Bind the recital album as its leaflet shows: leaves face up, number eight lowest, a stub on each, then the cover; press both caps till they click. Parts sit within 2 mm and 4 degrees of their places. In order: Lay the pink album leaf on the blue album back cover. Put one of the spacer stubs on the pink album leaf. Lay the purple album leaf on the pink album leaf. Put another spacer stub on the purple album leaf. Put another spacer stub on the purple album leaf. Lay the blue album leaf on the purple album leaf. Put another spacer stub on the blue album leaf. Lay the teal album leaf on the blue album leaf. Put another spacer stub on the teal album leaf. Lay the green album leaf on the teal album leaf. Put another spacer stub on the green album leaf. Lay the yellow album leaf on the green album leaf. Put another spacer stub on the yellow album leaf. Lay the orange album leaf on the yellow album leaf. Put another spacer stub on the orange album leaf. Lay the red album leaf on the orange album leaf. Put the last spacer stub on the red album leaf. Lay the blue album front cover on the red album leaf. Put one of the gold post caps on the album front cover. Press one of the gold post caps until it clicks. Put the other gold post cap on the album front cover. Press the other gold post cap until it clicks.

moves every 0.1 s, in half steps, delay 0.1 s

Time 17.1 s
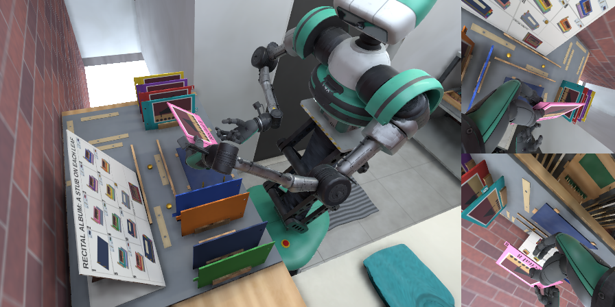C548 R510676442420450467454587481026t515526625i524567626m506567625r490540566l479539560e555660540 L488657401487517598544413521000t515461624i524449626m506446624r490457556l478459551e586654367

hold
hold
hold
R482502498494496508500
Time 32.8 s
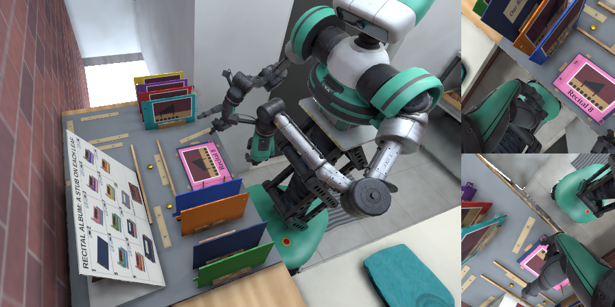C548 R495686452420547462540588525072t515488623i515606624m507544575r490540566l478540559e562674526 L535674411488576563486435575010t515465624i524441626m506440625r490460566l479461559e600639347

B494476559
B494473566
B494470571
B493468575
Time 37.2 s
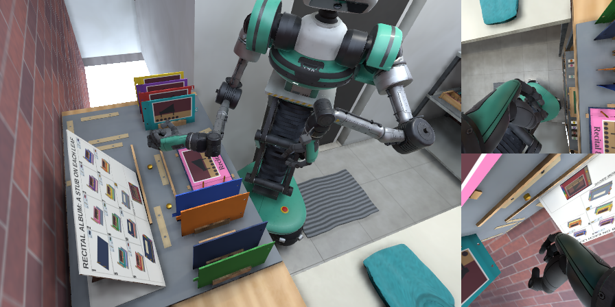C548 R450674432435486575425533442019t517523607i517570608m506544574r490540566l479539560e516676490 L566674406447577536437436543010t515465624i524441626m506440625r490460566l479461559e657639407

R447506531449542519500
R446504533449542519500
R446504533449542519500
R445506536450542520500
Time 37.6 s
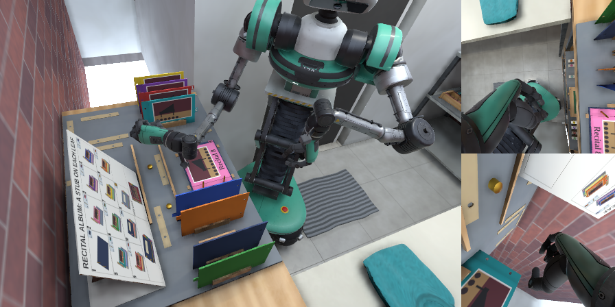C548 R439677439464512592407502463019t517523607i517570608m506544574r490540566l479539560e512672480 L566674406447577536437436543010t515465624i524441626m506440625r490460566l479461559e657639408

R447506540450540520500
R447506543450540520500
R445506544450542520500
R444506545450542520500
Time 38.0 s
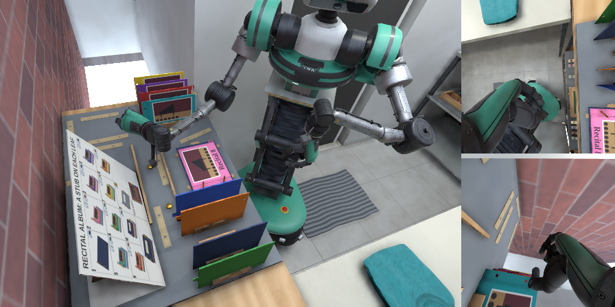C548 R428680448489544589402480498019t517523607i517570608m506544574r490540566l479539560e506666474 L566674406447577536436436543010t515465624i524441626m506440625r490460566l479461559e657639408

R444506548451542522500
R445508553451542522500
R444510554451542522500
R442510558451542522500
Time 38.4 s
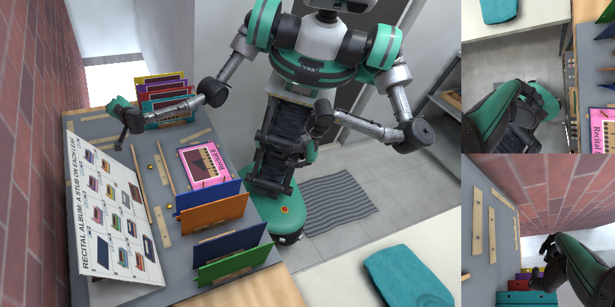C548 R417683457506573568412472538019t517523607i517570608m506544574r490540566l479539560e499660473 L566674406447577536437436543010t515465624i524441626m506440625r490460566l479461559e657639408

R441512562453542523500
R438514565453544523500
R436520569451544522500
R436532572454542522500
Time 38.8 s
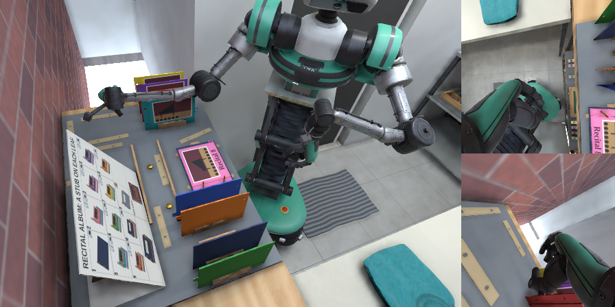C548 R403688469509594534435480573019t517523607i517570608m506544574r490540566l479539560e491655475 L566674406447577536437436543010t515465624i524441626m506440625r490460566l479461559e657639408

R440544568459540520500
R458548549471528514500
R480544525486514508500
R494526508
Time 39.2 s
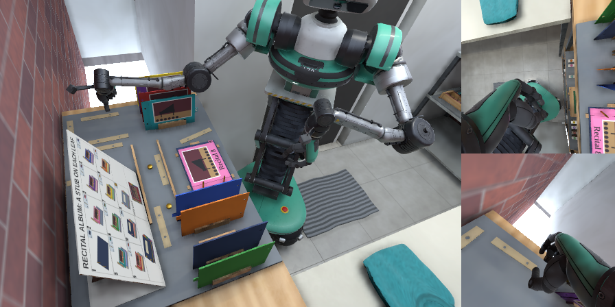C548 R391697482502600502460499592019t517523607i517570608m506544574r490540566l479539560e483650481 L566674406447577536437436543010t515465624i524441626m506440625r490460566l479461559e657639408

R500506503499500501500
hold
hold
R500498500
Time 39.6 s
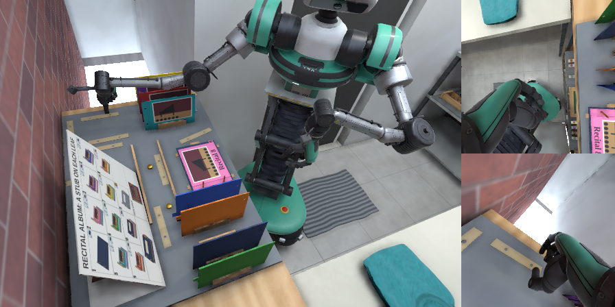C548 R390701483500600500462500593019t517523607i517570608m506544574r490540566l479539560e483651482 L566674406447577536436436543010t515465624i524441626m506440625r490460566l479461559e657639407

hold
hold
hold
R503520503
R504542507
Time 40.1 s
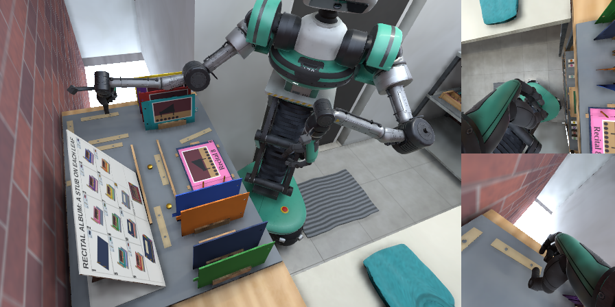C548 R390701483500600500462500593019t517523607i517570608m506544574r490540566l479539560e483650482 L566674406447577536436436543010t515465624i524441626m506440625r490460566l479461559e657639408

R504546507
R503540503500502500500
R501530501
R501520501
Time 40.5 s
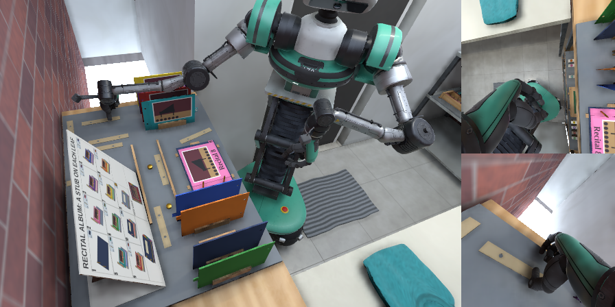C548 R390712484500600500463500593019t517523607i517570608m506544574r490540566l479539560e482651483 L566674406447577536436436543010t515465624i524441626m506440625r490460566l479461559e657639408

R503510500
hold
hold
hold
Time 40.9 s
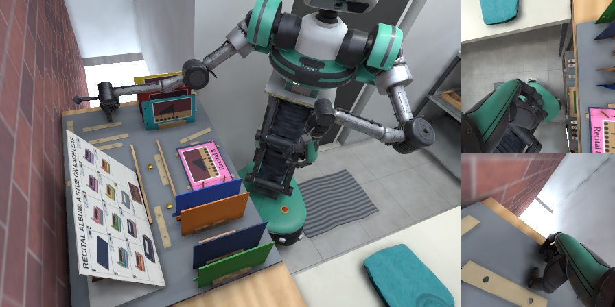C548 R390713484500600500463500593019t517523606i517570607m506544574r490540566l479539560e482650484 L566674406447577536437436543010t515465624i524441626m506440625r490460566l479461559e657639408

hold
R503480500i499501501
R501456499
R500444500i500500501
R500448500i500499500
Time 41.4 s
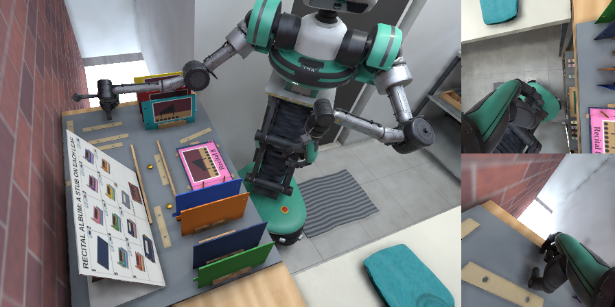C548 R390709484500600500463500593020t517523607i517571608m506544574r490540566l479539560e483651483 L566674406447577536436436543010t515465624i524441626m506440625r490460566l479461559e657639408

R501468501
R500488500
R500498500
hold
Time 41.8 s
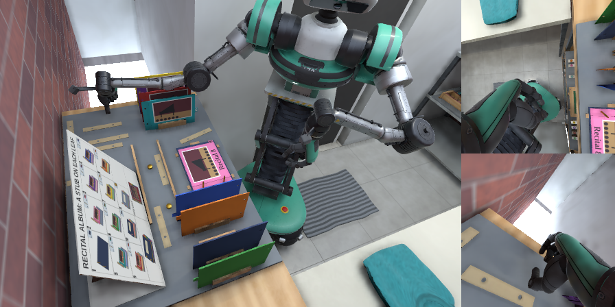C548 R390702484500600500463500593019t517523607i517570608m506544574r490540566l479539560e483651483 L566674406447577536437436543010t515465624i524441626m506440625r490460566l479461559e657639407

hold
hold
R507496482
R515494464
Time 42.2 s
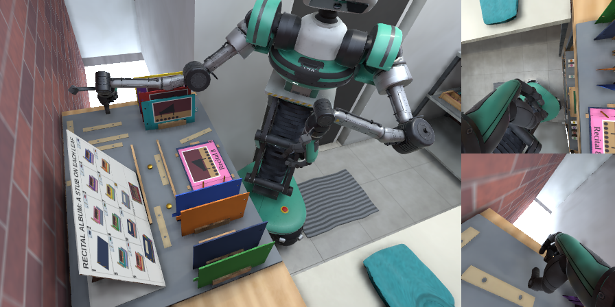C548 R390702484500600500463500593019t517523607i517570608m506544574r490540566l479539560e483651483 L566674406447577536436436543010t515465624i524441626m506440625r490460566l479461559e657639408

R525494448501498499500
R531496440
R527498450500500500500
R516500468499500501500
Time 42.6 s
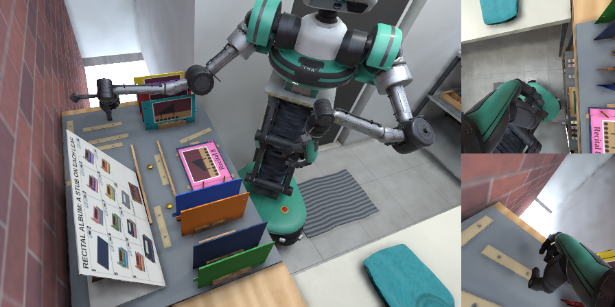C548 R396701472501600501462500592019t517523607i517570608m506544574r490540566l479539560e486652478 L566674406447577536436436543010t515465624i524441626m506440625r490460566l479461559e657639408

R507500485
hold
hold
R501498501
hold
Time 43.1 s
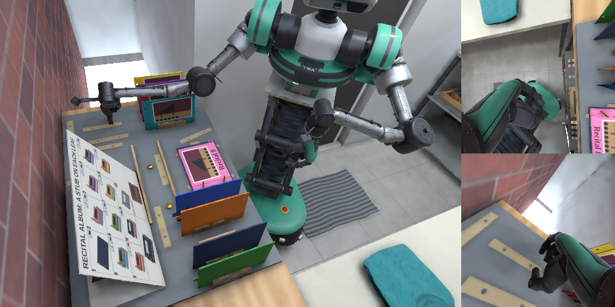C548 R397702469500600500462500593019t517523607i517570608m506544574r490540566l479540560e488652476 L566674406447577536436436543010t515465624i524441626m506440625r490460566l479461559e657639408

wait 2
R503520500
R503540500
R501544501
R501536501
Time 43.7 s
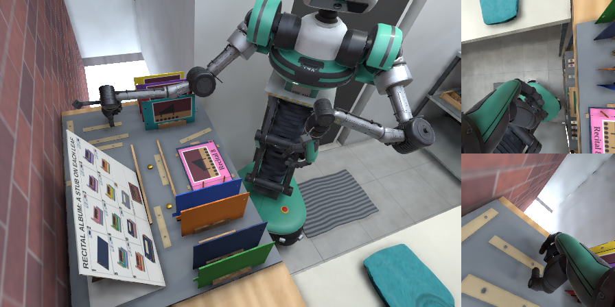C548 R398706469500600500462500592019t517523607i517570608m506544574r490540566l479540560e488652476 L566674406447577536437436543010t515465624i524441626m506440625r490460566l479461559e657639408

R501526501
R501518501
R501510501
hold
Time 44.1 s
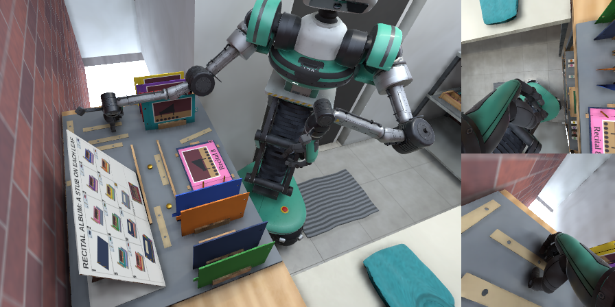C548 R398713469500600500462500593019t517523607i517570607m506544574r490540566l479539560e487652477 L566674406447577536437436543010t515465624i524441626m506440625r490460566l479461559e657639408

Ri500501501
Rt500501500
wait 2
Rt500505500i500496501
hold
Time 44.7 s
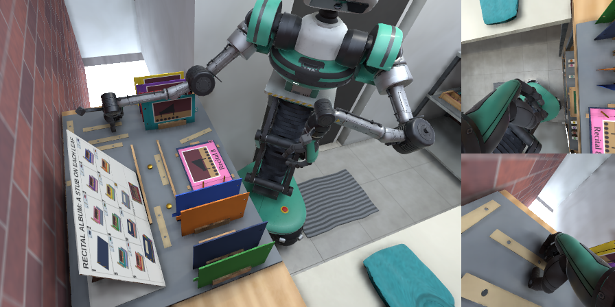C548 R398713469500600500462500593018t517524606i517570607m506544574r490540566l479539560e487652477 L566674406447576536437436543010t515465624i524441626m506440625r490460566l479461559e657639408

Rt501504500
Rt501502500i501495500
Rt501502500
Rt500502500
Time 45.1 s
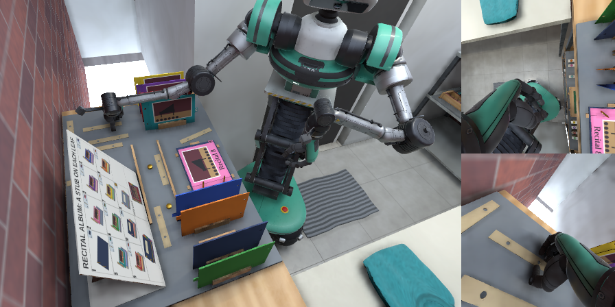C548 R398713470500600500462500593012t517528606i518566607m506544574r490540566l479540560e487652477 L566674406447577536437436543010t515465624i524441626m506440625r490460566l479461559e657639408

Rt500502501i500496501
Rt500503501i500496501
Ri500496501
Rt501504500i500498501
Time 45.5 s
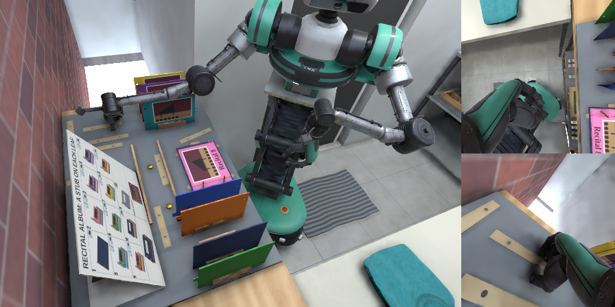C548 R398713469500600500462500593009t517530607i518563608m506544574r490540566l479539560e487652477 L566674406447577536437436543010t515465624i524441626m506440625r490460566l479461559e657639408

Rt501502499i501498499r500500499
Rt501504497i501495497m500500497r500500497l500500498
Rt501507496i501492496
Rm500500497r500500497l501500497
Rm500500497r500500497
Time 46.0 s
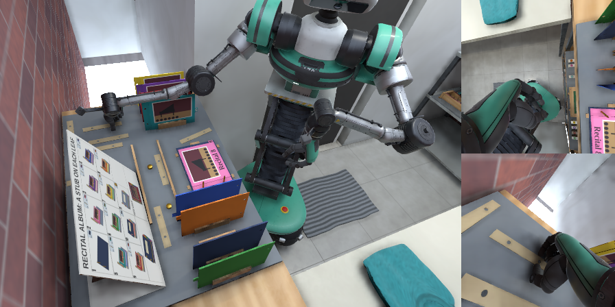C548 R398713469500600500462500593008t517530606i518563607m506544571r490540563l479540558e487652477 L566674406447577536437436543010t515465624i524441626m506440625r490460566l479461559e657639408

Rm500500497r500500497l501501498
Rm500500497r500500497l500500498
hold
Rm500500497r500501497l500500498
R501496499
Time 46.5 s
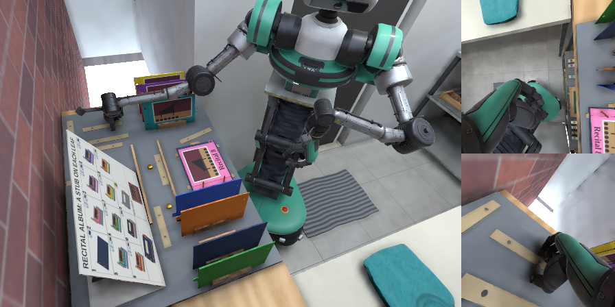C548 R398713469500600500462500593008t517530606i518563607m506544567r490540560l479540555e487652477 L566674406447577536437436543010t515465624i524441626m506440625r490460566l479461559e657639408

R501478499m500500497r500501498l500501498
R504454496500498500500
R507436490501494501500m500501498r499501499l500501498
R522424474504482502500
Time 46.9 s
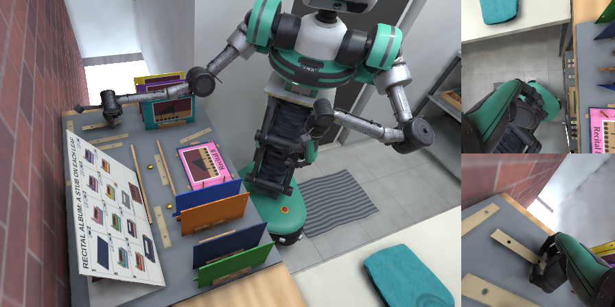C548 R398708469500600500461500592008t518530606i518563607m506544564r490541557l478541552e488653477 L566674406447577536436436543010t515465624i524441626m506440625r490460566l479461559e657639407

R541416453506462503500
R559422438507448504500r500501499e575552486
R569434431507440507500
R575448431505436509500
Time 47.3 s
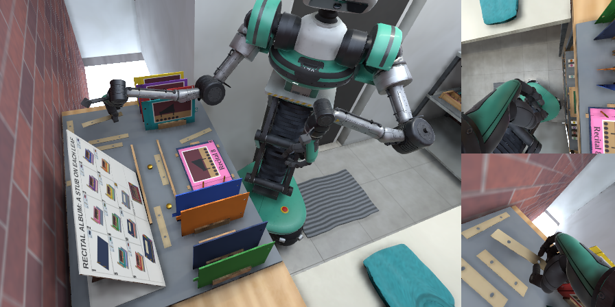C548 R406692460497600503440496580009t518530606i518563607m506545563r490542556l478541551e499661474 L566674406447577536436436543010t515465624i524441626m506440625r490460566l479461559e657639408

R576460435505434509500e558554547
R576468441504434510500e531550578
R578474445504434510500e515542591
R579480447503436509500e511532587
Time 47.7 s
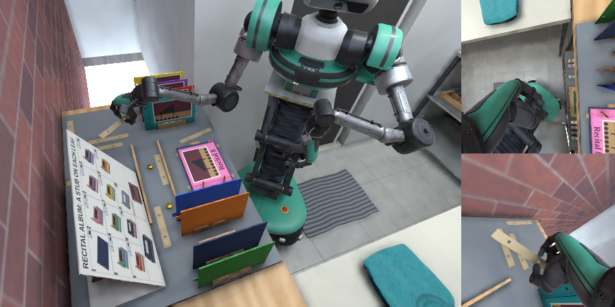C548 R421682446487599504410487542009t518530606i518563607m506545563r490543556l478541551e511672482 L566674406447577536437436543010t515465624i524441626m506440625r490460566l479461559e657639408

R580482448503434509500e508522584
R579484449501434510500e513516574
R579486452500434508500e518514565
R579488455500434508500e518510560
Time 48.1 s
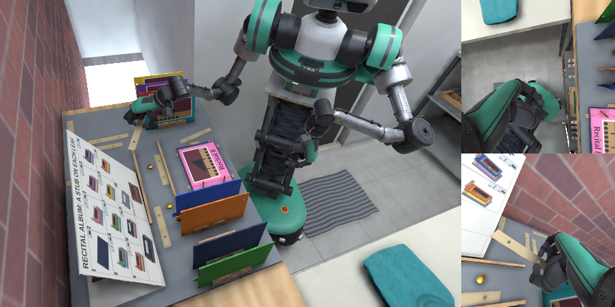C548 R438678434478598498403478495009t518530606i518563607m506545563r490543556l478541551e513677500 L566674406447577536437436543010t515465624i524441626m506440625r490460566l479461559e657639408

R577488456500434508500e513506560
R579490458500434508500e506502558
R579492458498434507500e499498554
R579492458498434507500e490492551
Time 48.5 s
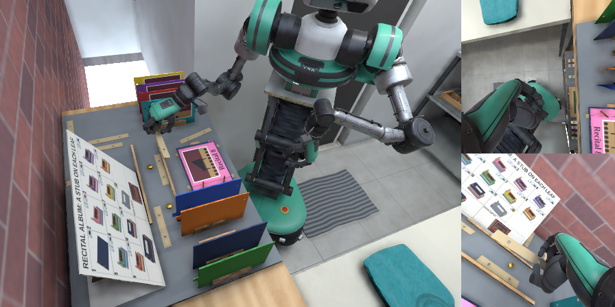C548 R457675423475596486422471445009t518530607i518563607m506545563r490543556l478541551e514678514 L566674406447577536436436543010t515465624i524441626m506440625r490460566l479461559e657639408

R582492458497434508500
R582492458498434507500
R582492458500434506500
R582492458501434507500
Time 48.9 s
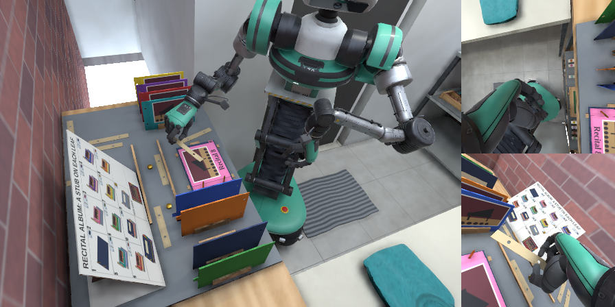C548 R473674415478594475454468418009t518530607i518563607m506545563r490543556l478541551e511676519 L566674406447577536437436543010t515465624i524441626m506440625r490460566l479461559e657639408

R582494458503434506500
R582492455504434504500
R582490455504434504500
R582490452506434503500
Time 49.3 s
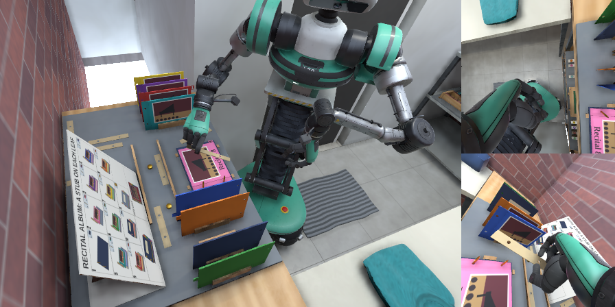C548 R491673405487594469500469405009t518530607i518563607m506545563r490543556l478541551e500671518 L566674406447577536436436543010t515465624i524441626m506440625r490460566l479461559e657639408

R580490451508434503500t499507497
R578486448511434503500e471478409
R576484447514434503500e487478391
R575482442518436505500
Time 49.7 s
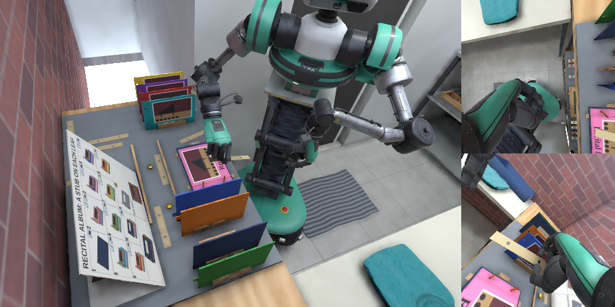C548 R510671395498596472546476415009t517530607i518563607m506545563r490543556l478541551e490665503 L566674406447577536436436543010t515465624i524441626m506440625r490460566l479461559e657639408

R572480439520438506500
R568478438520440506500
R564474439522442506500
R553474449521452508500
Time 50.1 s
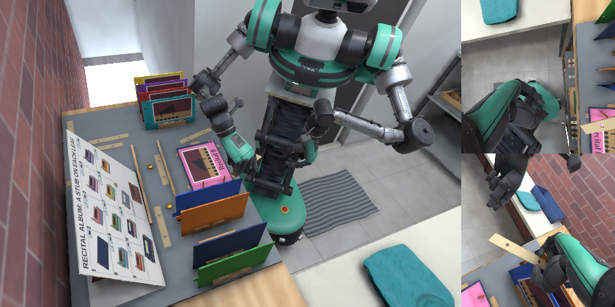C548 R526668383503599487582490443009t517530607i518563607m506545563r490543556l478541551e493656474 L566674406447577536436436543010t515465624i524441626m506440625r490460566l479461559e657639407

R539480463514466506500
R520488478508480503500
R507494493
R500496500
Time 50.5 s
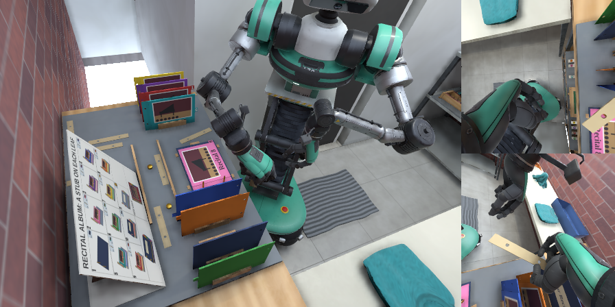C548 R535664374500600500595500467009t517530607i518563607m506545563r490543556l478541551e501645456 L566674406447577536436436543010t515465624i524441626m506440625r490460566l479461559e657639407

hold
hold
B500501498
B501504491
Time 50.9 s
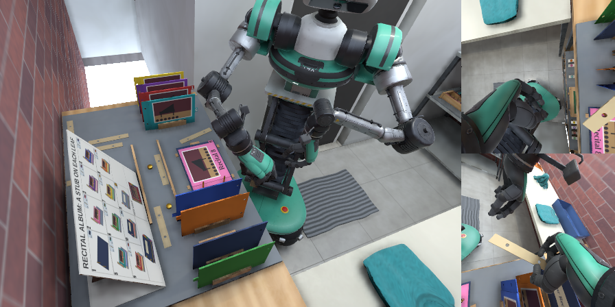C548 R535664374500600500595500468009t517530607i518563607m506545563r490543556l478541551e501644455 L566674406447577536436436543010t515465624i524441626m506440625r490460566l479461559e657639408

B503509480
B504513468
B505517458
B507521450
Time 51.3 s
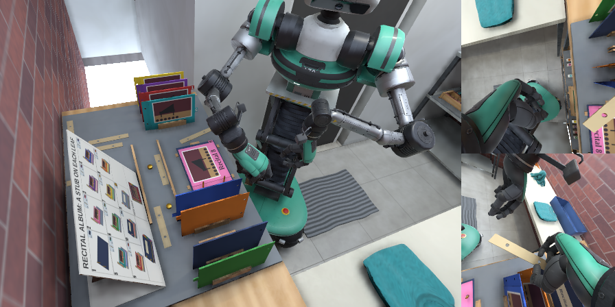C548 R531664376500600500592500462009t517530607i518563607m506545563r490543556l478541551e501644459 L563674406449577539439436546010t515465624i524441626m506440625r490460566l479461559e655639402

B508524441
B509527434
B510529429
B511530425
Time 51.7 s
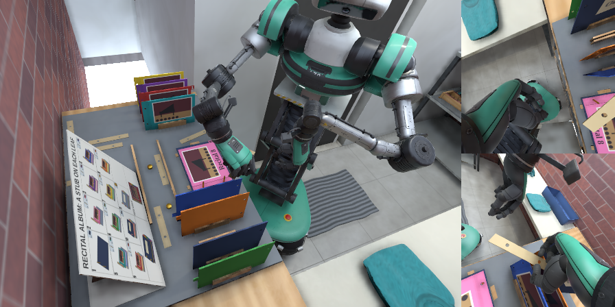C548 R519664381500600500584500446009t517530607i518563607m506545563r490543556l478541551e505644468 L557674405457577547448436556010t515465624i524441626m506440625r490460566l479461559e646639385

B511532422
B511532421
B511532422
B511531424
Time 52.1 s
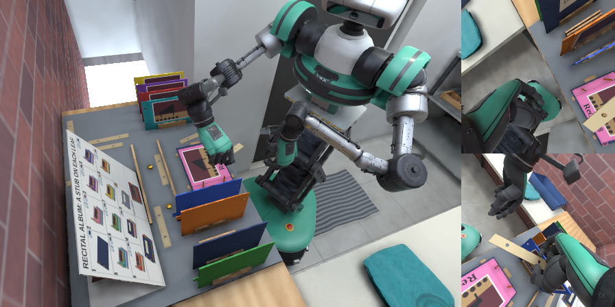C548 R505664392500600500570500428009t517530607i518563607m506545563r490543556l478541551e511644479 L547674406469577556463436567010t515465624i524441626m506440625r490460566l479461559e629639366

B510529428
B509527434
B508524440
B507521448
